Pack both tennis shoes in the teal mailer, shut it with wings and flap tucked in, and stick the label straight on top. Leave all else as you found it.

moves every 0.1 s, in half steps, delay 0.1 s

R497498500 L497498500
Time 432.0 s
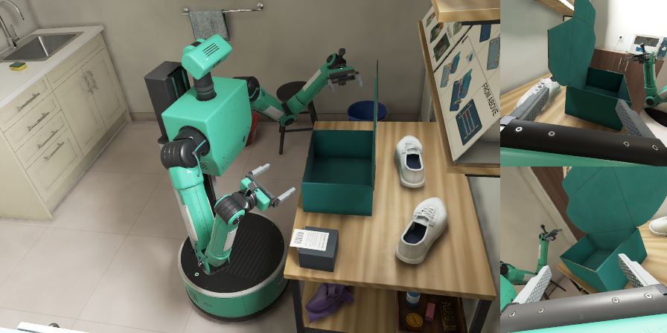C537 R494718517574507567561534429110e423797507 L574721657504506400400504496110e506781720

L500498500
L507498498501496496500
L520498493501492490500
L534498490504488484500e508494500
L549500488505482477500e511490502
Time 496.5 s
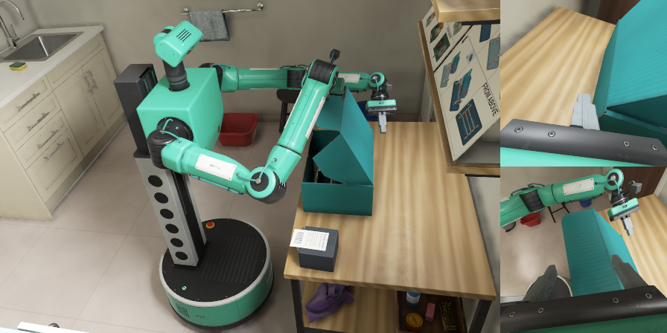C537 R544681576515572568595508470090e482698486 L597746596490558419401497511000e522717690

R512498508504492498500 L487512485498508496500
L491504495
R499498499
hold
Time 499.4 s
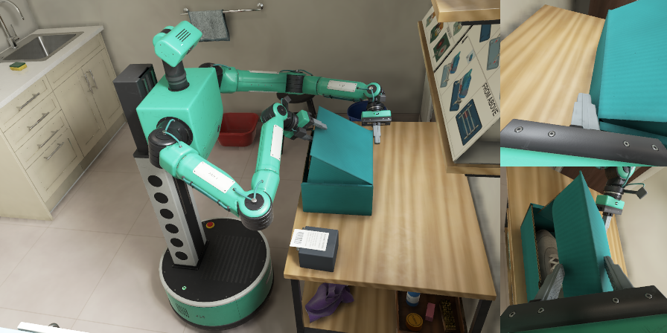C537 R533724581573562529567428484065e472714478 L590752591487558419401500516000e520722689

R487540502495502485496
R487530502498500496496
R490520502502500507500
R492514500505500515494
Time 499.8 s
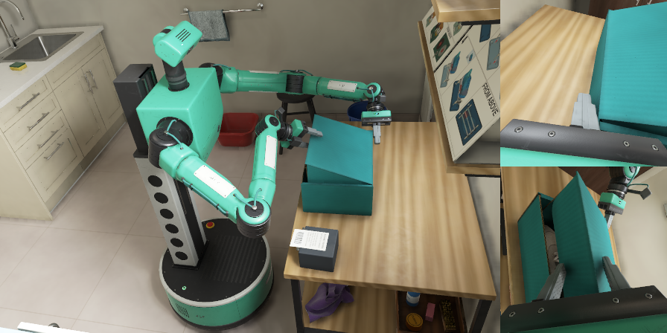C537 R530731581578556528561422485060e470721477 L590752590487558419401500516000e520722689

R490508502507500522500
R489506503508498527500
R486504503508498529500
R483506504508498529500
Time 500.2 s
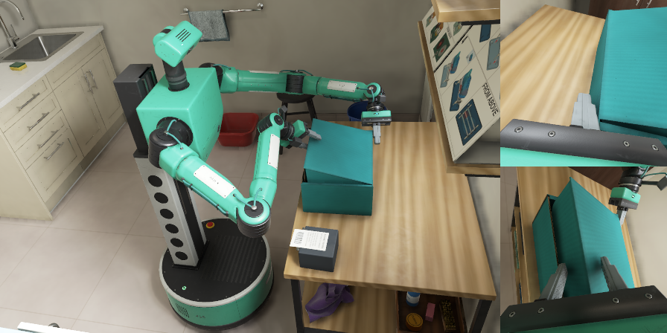C537 R528734582568567531573434482055e470721477 L590752590487558419401500516000e520722689

R486514503507500522500e499496499
R486524503503500511503
R487530502502500504500
R490534502
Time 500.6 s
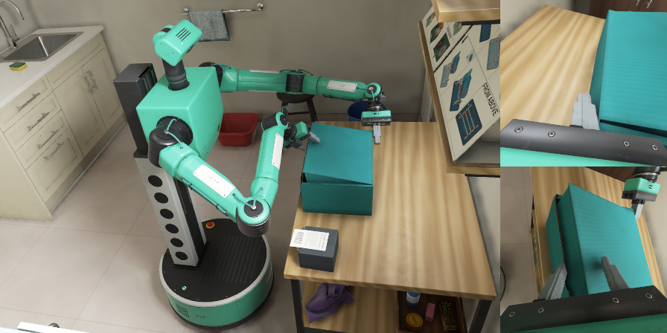C537 R526737583559573534581445480058e470720477 L590752590487558419401500516000e520722689

R493534502
R493530502
R494524500
R494520500
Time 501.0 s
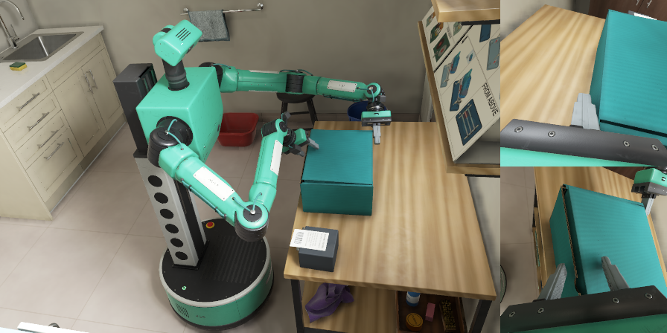C537 R525744583558574534581445479058e468724477 L590752590487558419401500516000e520722689

R494516500
R497514500
R497508500
R497504500
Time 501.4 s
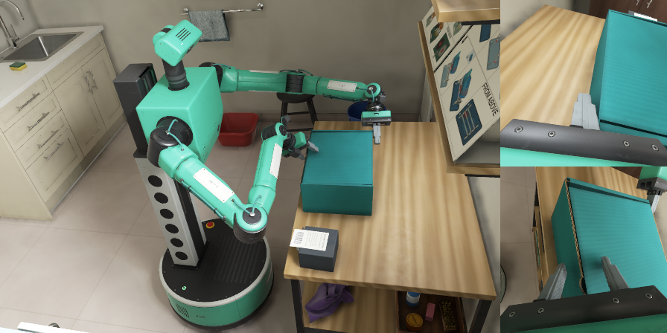C537 R524747583558574534581445480058e467727477 L590752590487558419401500516000e520722689

R497502500
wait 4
L496498499
hold
hold
R497490500 L502492504
R497478500 L509486508
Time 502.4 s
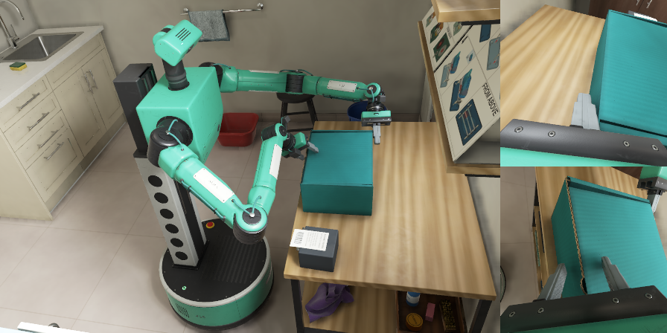C537 R524748583559573534581445480058e466727477 L590752590487558419401500516000e520722689

R497454497 L520472513
R495436490 L526458516
R493424475 L526436516
R488420457 L518422513
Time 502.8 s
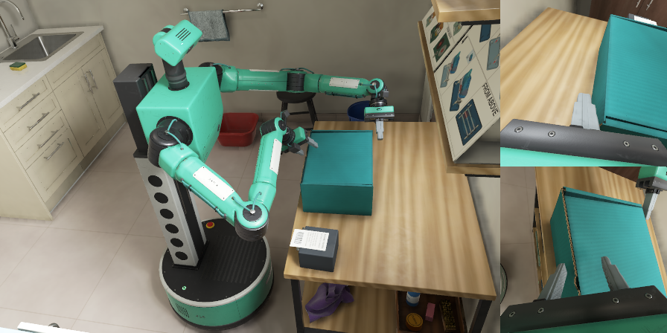C537 R524740582558574534581445480058e468722477 L594747593487557419401500516000e522719687

R483420436 L506418505
R480426424 L496424502
R480434424 L493444499
R481442434e451460453 L493464502
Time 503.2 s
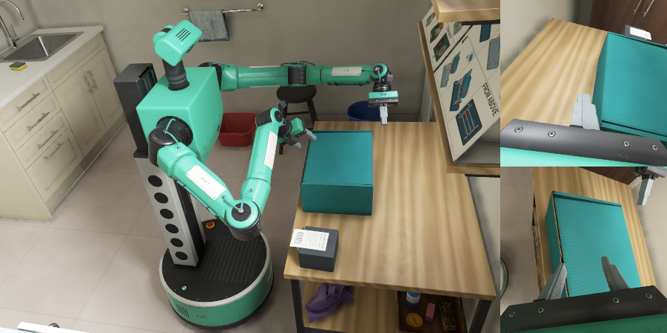C537 R521724570558574534581445479058e462713467 L597731595487558419401500516000e524711687

R487458452 L497484503
R490474469 L499492501
R494488486
L497498500
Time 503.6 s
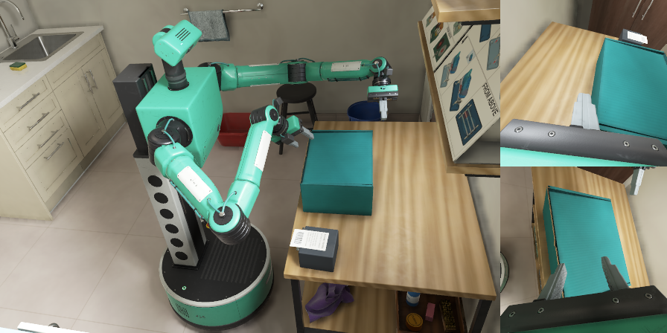C537 R518715559558574535581445479058e454706460 L597727595487558419401500516000e524709687

hold
hold
B498502496
R497498500 B494507483
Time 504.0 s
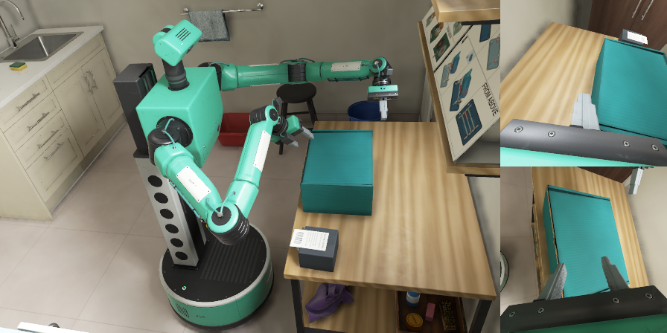C537 R518714559558574534581445479058e453706459 L597727595487558419401500516000e524709687

B488514466
B483522450
B479527439
B477530433
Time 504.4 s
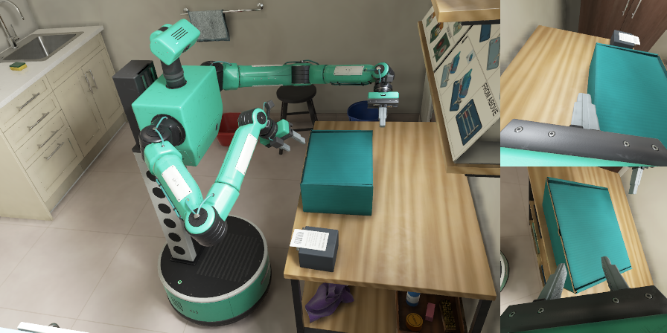C537 R508714553562574528578446470058e437706461 L590727580478558421404500527000e527709682

B476529433
B479527439
B483521450
B488515465
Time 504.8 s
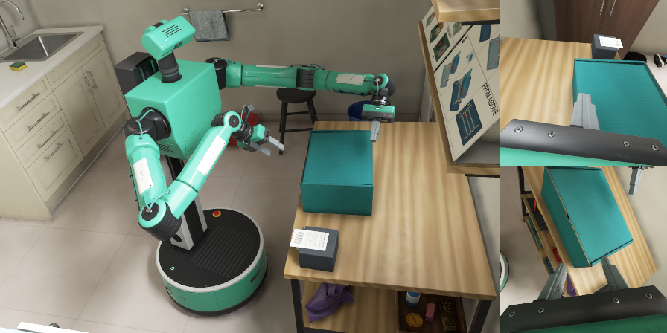C537 R491714548566574516572445457058e403706470 L576726559464558427410500544000e533709670

B494507483
hold
hold
hold
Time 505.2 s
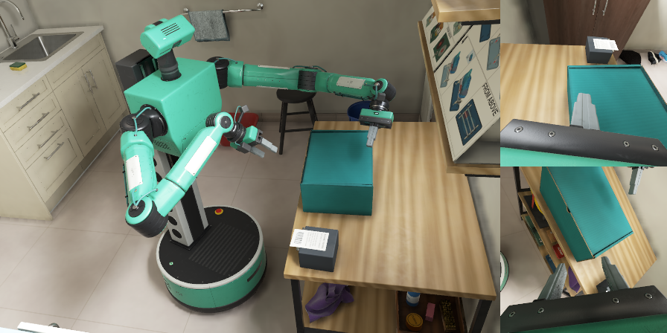C537 R487714546566574513570446453058e392706474 L573727554461558428412500548000e535709665

hold
hold
hold
hold
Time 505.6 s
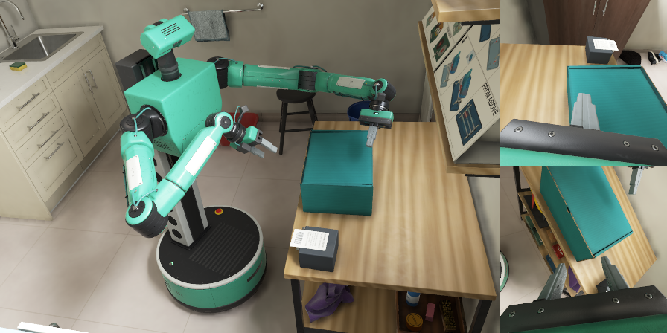C537 R487714546566574513570445453058e392706474 L573727554461558428412500548000e535709666

hold
hold
R498504490499500499486 L496496510500496500500
R500512476499498499500 L495496523501490499500
R502526453497496494500 L492494541501480499500
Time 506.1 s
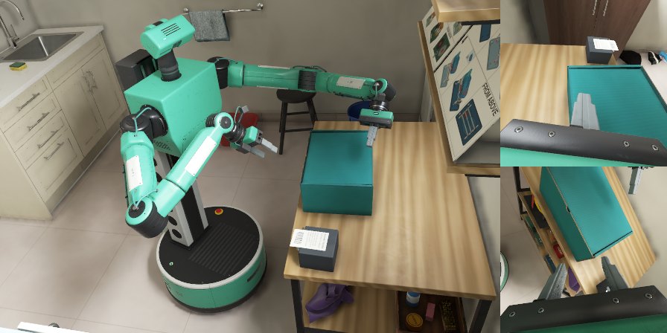C537 R487715545567574513570445454054e392706474 L573727555462558428412500547000e535709667

R504536433495494490500 L489492560501474499500
R503546416491492486500 L482492579501468499500
R501550407488490484500 L478490589503464497500
R500552402485490481500 L478492589503466497500
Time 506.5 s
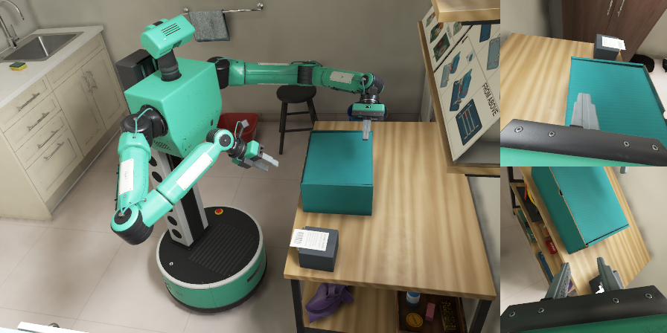C537 R488722532570570513568439459044e378711473 L571726566476559423405501530000e535711687

R500552402485488478500 L481490580501470499500
R500552402485488478500 L484494559501478499500
R500554402486488479500 L490496537500486500500
R500554402488490481500 L495498517501494501500
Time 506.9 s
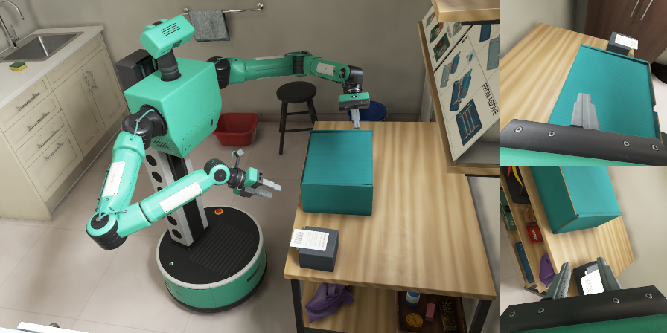C537 R488732515578562513562428470044e358714473 L568724581493561421401502510000e530708709

R500554405489492485500e463496504
R500550414491494486500
R501542422491496489500
R497532443493498493500
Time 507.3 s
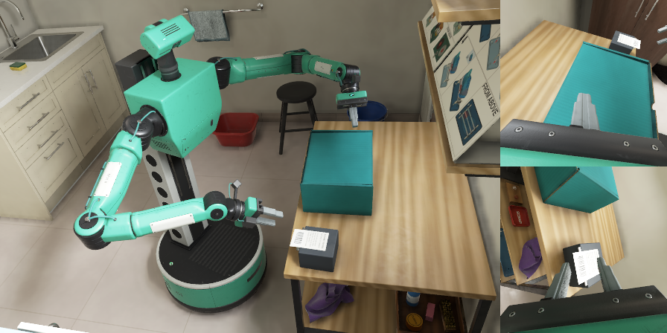C537 R489745492584552514554418481044e349713475 L567724585497561421400502506000e529708711

R498520466496500496500
R499510486
hold
R499498501
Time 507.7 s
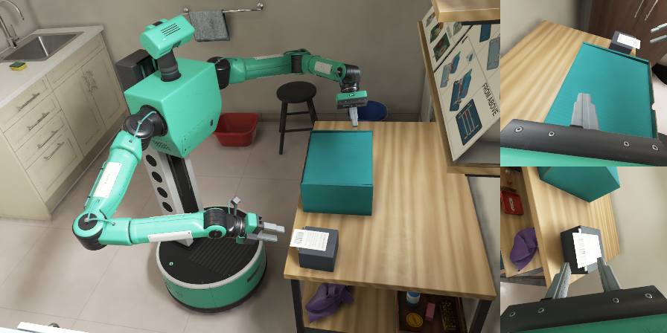C537 R489750484586549513551415485044e348714475 L567724585497561421400502506000e529708711

hold
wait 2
R507502507
R516508512
R529518519
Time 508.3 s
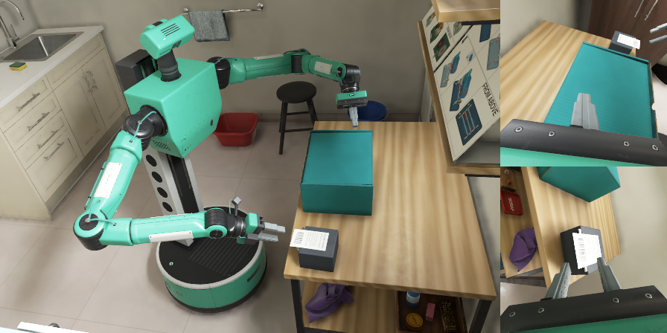C537 R490751484586549513551415485044e349715475 L567724585497561421400502506000e529708711

R538522518500502500500
R540522515
R534518510
R524514506
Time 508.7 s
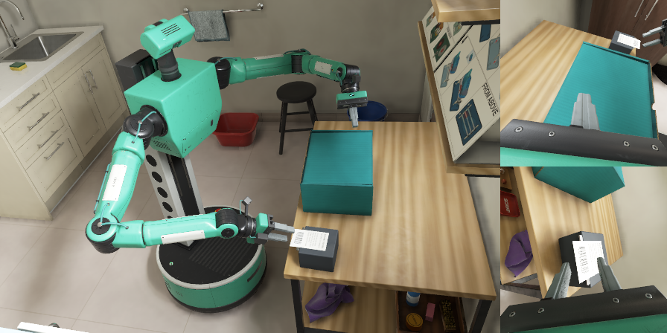C537 R498756487586549512551415484044e356719475 L567724585496561421400502506000e529708711

R516508504
hold
R501498501500500500460
R496496502500500500460
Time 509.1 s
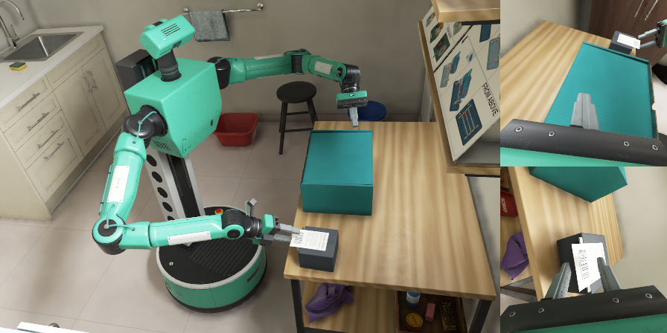C537 R501757488586549512551415484044e360722475 L567724585496561421400502506000e529708711

R494494503499500499460
R494496503
hold
hold
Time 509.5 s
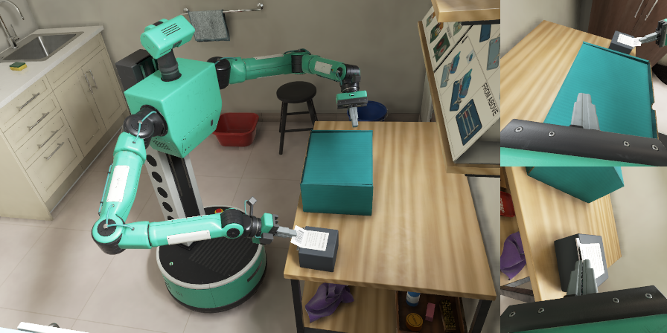C537 R501756488587548512549414485000e360722475 L567724585497561421400502506000e529708711

hold
R492500503
R490490505
R486472506
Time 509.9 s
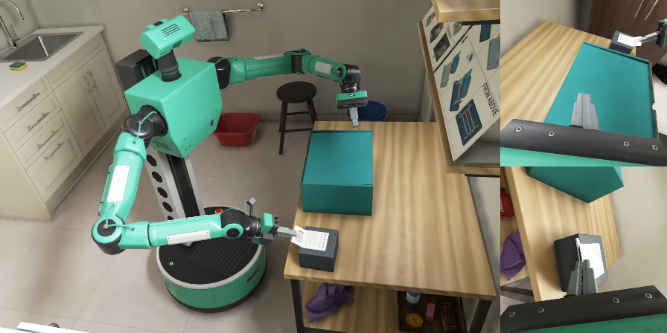C537 R501756488587548512549414485000e360722475 L567725585496561421400502506000e529708711

R480450507
R480430507501500501500
R482418511
R488414522e498468493
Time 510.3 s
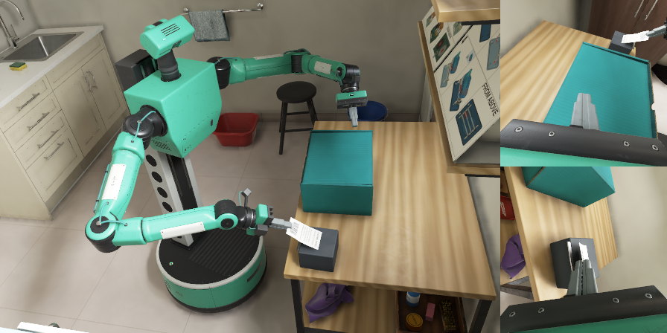C537 R497745489586549512550415484000e357718474 L567724585497561421400502506000e529708711

R499418537500498500500e512474492
R515428555499498499500
R533442571500498497500
R546450586500496497500
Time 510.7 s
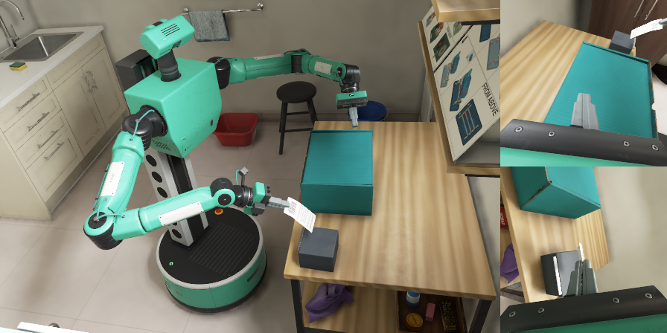C537 R499729497586549512550415485000e359713473 L567724585497561421400502506000e529708711

R552458591500496497500
R554462595498498496500
R554468595498498496500
R554470598498496496500e600512518
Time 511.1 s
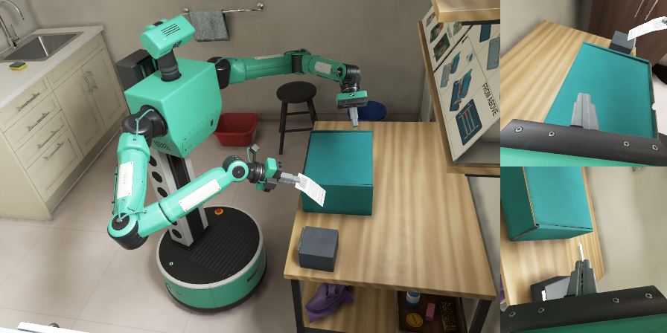C537 R510721516587547514548414486000e376716474 L567724585496561421400502506000e529708711

R555474597e602508522
R554478598500498497500e603510529
R554482598500498494500
R554488598
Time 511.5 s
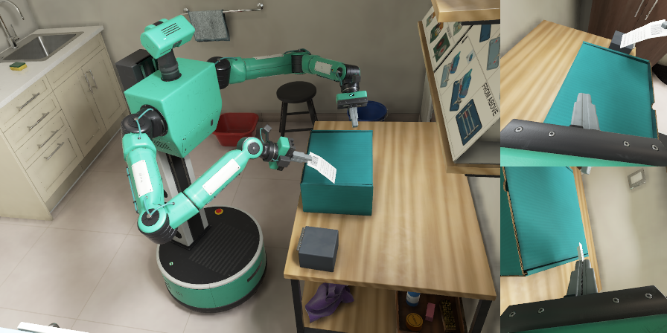C537 R522716536588545515547413488000e397718478 L567725585496561421400502506000e529708711

R555496597500498497500
R554502598500496497500
R552508597
R546512589498498496500
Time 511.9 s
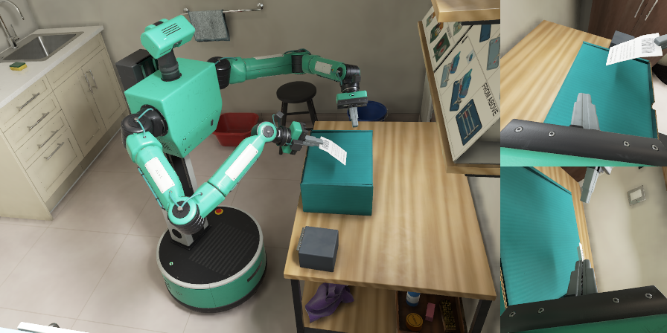C537 R533715554589543517545412489000e417722488 L567724585496561421400502506000e529708711

R539514576
R528512553
R516508533
R505504515
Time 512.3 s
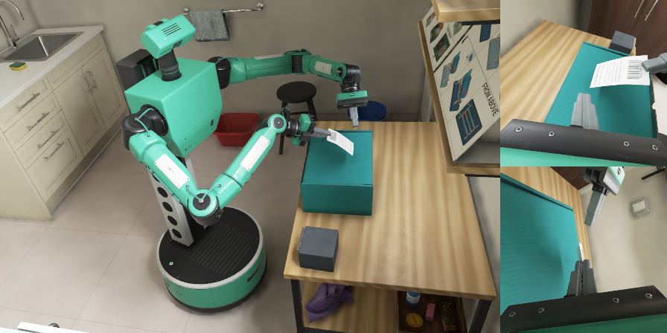C537 R543719571589542517544411490000e430725499 L567725585496561421400502506000e529708711

R499500504501498499500
hold
R497498497500500500500
hold
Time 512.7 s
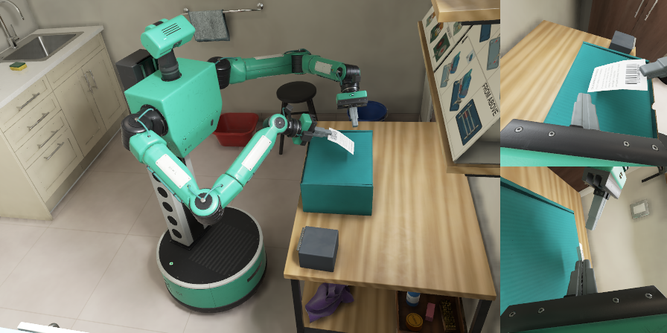C537 R543719572589542518544411490000e431726500 L567724585496561421400502506000e529708711

R497498500
R497500500
R497510500
R494524500
R492544500501500501500
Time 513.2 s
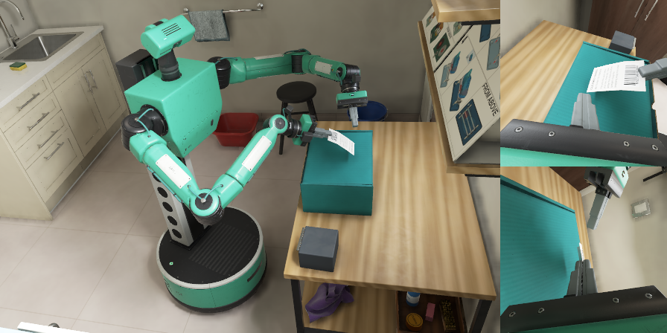C537 R543721573589542518544411490000e431726501 L567724585496561421400502506000e529708711

R487558502502500507500e486524501
R485562502504500517500e493508499
R485554502505500527500
R487536502505500524500
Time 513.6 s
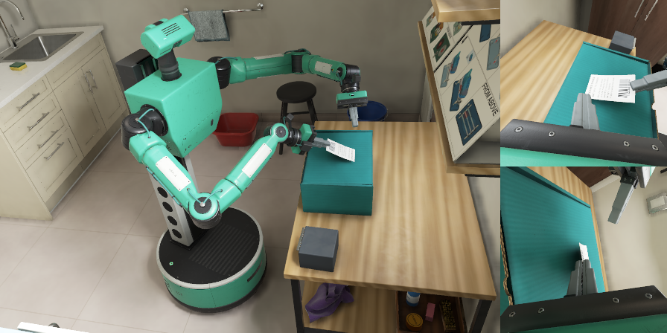C537 R541733573585549519551415488000e429730501 L567724585496561421400502506000e529708711

R489520503505498518500
R493508502502498510500
hold
R496498499
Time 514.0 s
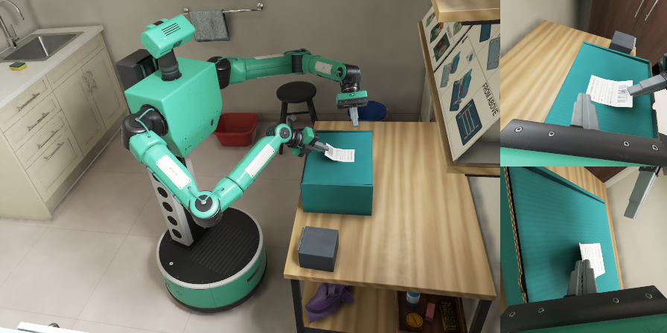C537 R540737573579558521561422486000e430729501 L567725585496561421400502506000e529708711

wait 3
R499498499
hold
hold
L495504487
R496498499 L492514473
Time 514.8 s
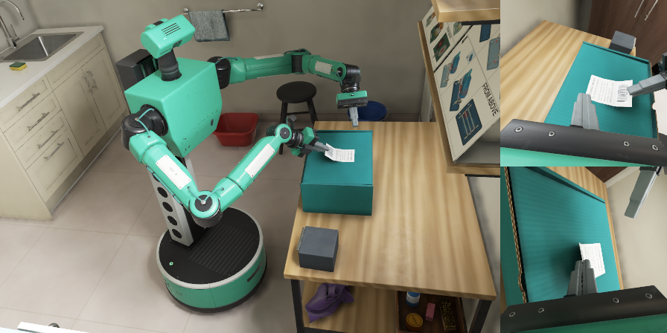C537 R540737573579558521561422487000e430728500 L567724585496561421400502506000e529708711

L485528451500500497500
L482536437
L480542433
L479544440
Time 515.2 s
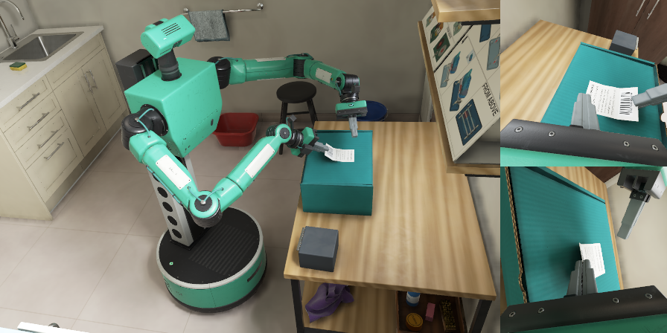C537 R540737573579558521561422487000e430728500 L564731574497561421400503506000e531710705

L477546460500500497500
L479546481
R499498499500502500500 L483540495
L487530499
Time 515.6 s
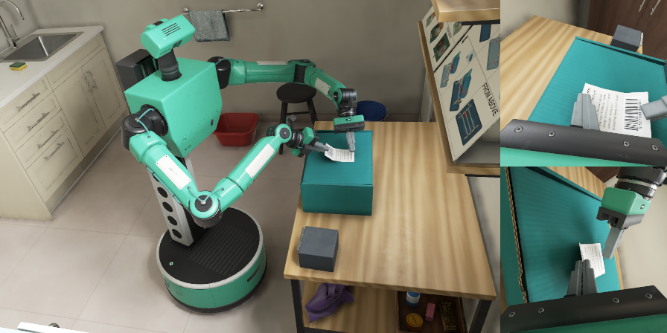C537 R540737573579558521561422487000e430728500 L561741567498561421400504506000e531715699

L493520502
R496498499500500500519 L496522502
hold
hold
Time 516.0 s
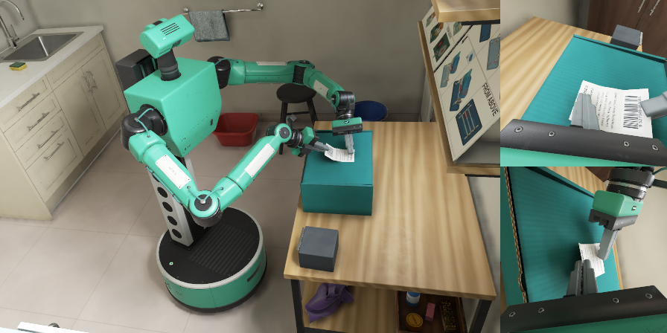C537 R540737573579558520561422487012e430728501 L559742567498559420400505506000e531717700

hold
hold
R497500500
R493498502
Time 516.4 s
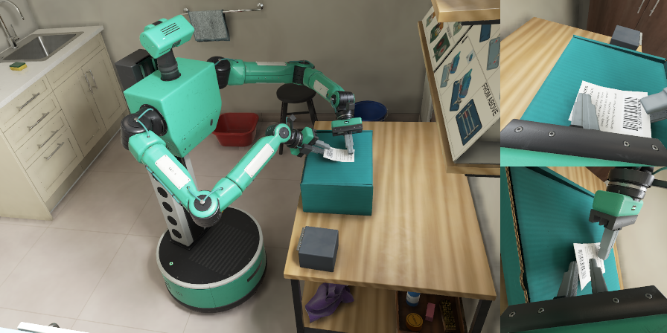C537 R539737573579558520561422486019e430728501 L559742567498559419400505506000e531717700

R480498504 L493522502
R466496507 L487524505
R447486511 L475524507
R433472514 L462524509e498496511
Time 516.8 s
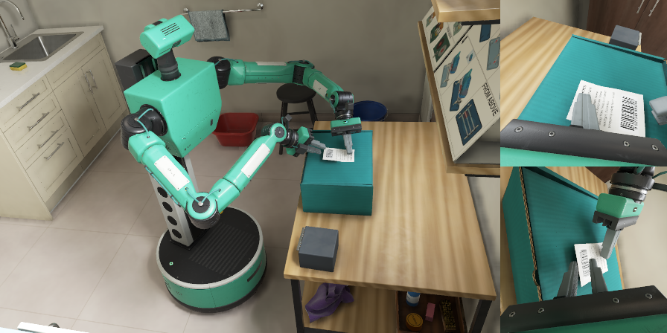C537 R534737574579558520561422486019e428729499 L558742568498559419400505506000e530717701

R423456516 L452524511
R424446518 L448526512
R438452514 L445526512506500503500
R459466509 L445528512
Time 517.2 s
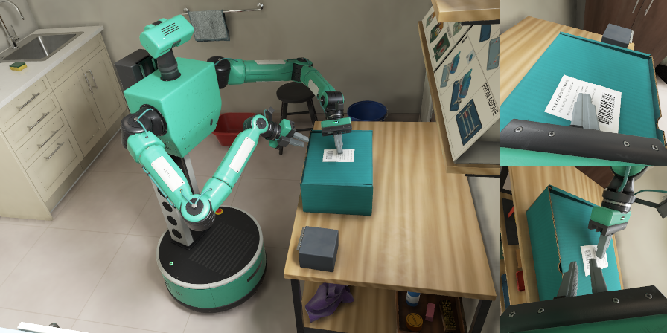C537 R519727578579557520560421486019e425727496 L549742570498559419400505506000e529716705

R480484504 L450526511
L452526511
R500498500 L462526509
L473526505
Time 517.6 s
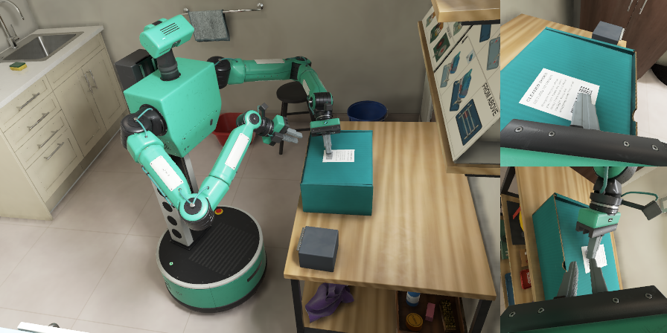C537 R515725579579558520561422486019e424725495 L539743572498559419400505505000e528716709

L486524503
hold
L499524501
hold
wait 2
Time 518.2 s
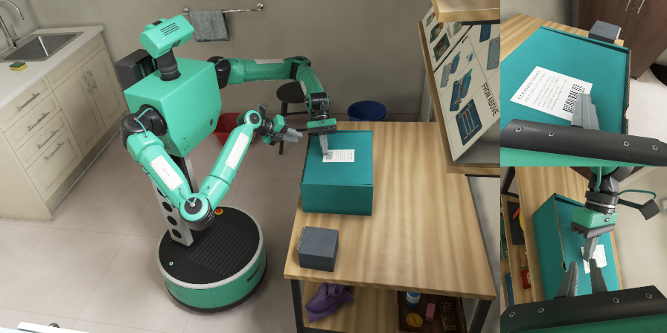C537 R515724579579558520561422486019e424725495 L536743572498559419400505506000e528716710

R501500499
hold
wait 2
R491494492500500500540 L499516501
R482486481500500500540 L499506501
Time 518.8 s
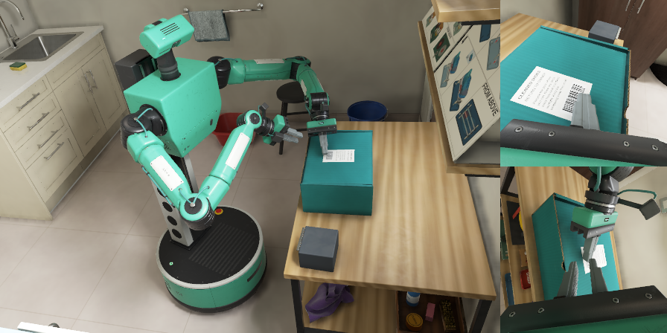C537 R515724579579558520561422486019e424725495 L536743572498559419400505506000e528716710

R466472463500500500540 L500486506
R448462450500500500538 L503464511503500500540
R441456443 L508442527501500499540
R441456446 L513438545501500499540
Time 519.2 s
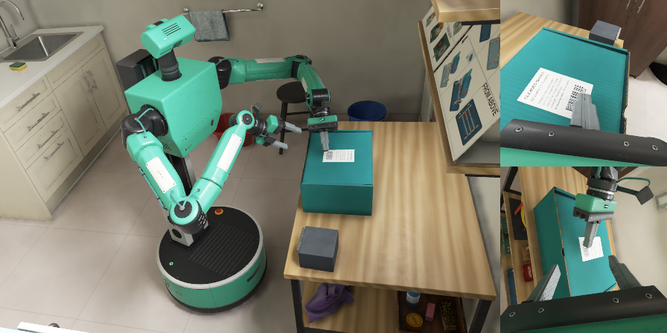C537 R509720572579558520561422486080e418722489 L537740574498560420400504506000e528714710

R456466460 L524446563500500500540e485466549
R472480474 L533454576500500500540
R488492489 L539458585
L538460586
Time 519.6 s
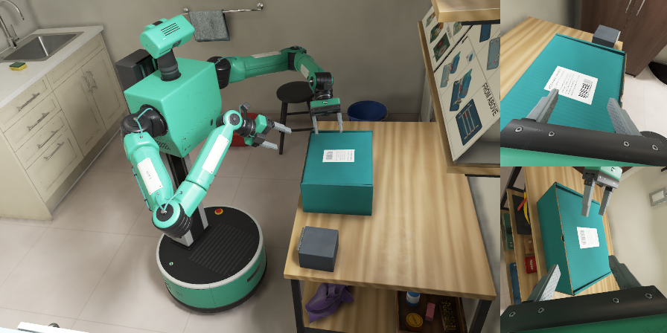C537 R500713562579558520561422486080e408718482 L544728588498561421400504505080e525707721

L532464578
L526468564
L517478543
L511486526
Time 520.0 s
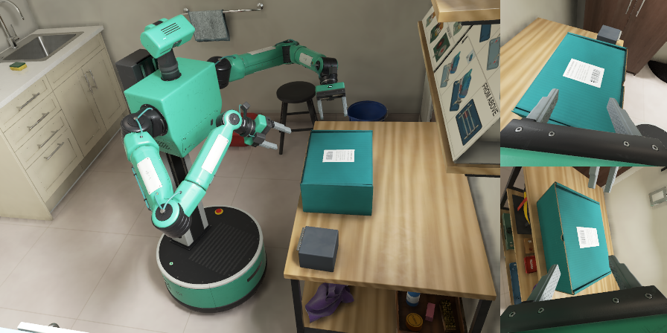C537 R500712563579558520561422486080e407717482 L551721603498561420400504506080e518703732

L502494513
L499496504
L497498500
R496498499
hold
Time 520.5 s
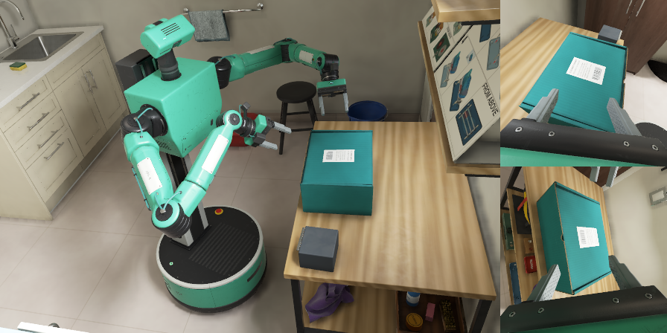C537 R500712562579558520561422486080e407717482 L552720606498561421400504506080e517702735

hold
R496498499
L497500497
R496498499
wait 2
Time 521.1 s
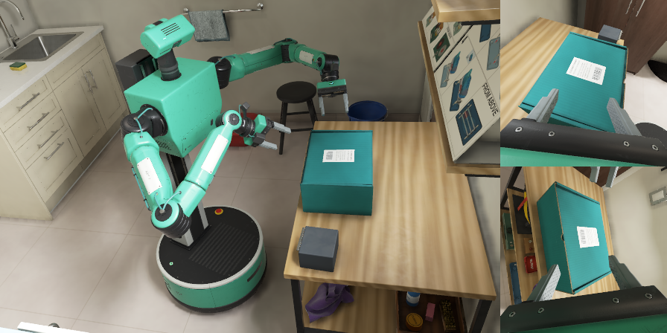C537 R500712562579558520561422486080e407717482 L552720605498561421400504506080e517702734

hold
hold
hold
hold
